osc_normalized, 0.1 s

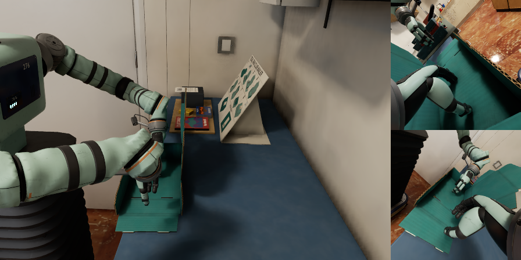R 464 -197 945, -1 3 -100, 8 100 3, 32, tips 12 17 104, 18 62 105, 4 62 106. L 445 35 874, 0 0 -100, -18 98 -1, 63, tips 12 0 104, 17 -77 105, 4 -75 104. Base. Camera 578 -764 1382, -1 91 -42, 100 2 2

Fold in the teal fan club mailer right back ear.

[0.005, 0.000, 0.000, 0.000, 0.000, 0.000, 0.20, 0.000, 0.000, 0.000, 0.000, 0.000, 0.000, 0.000, 0.000, 0.000, 0.000, 0.000, 0.000, 0.000, 0.000, 0.000, -0.53, 0.001, -0.007, -0.002, 0.000, 0.000, 0.000, 0.000, 0.000, 0.000, 0.000, 0.000, 0.000]
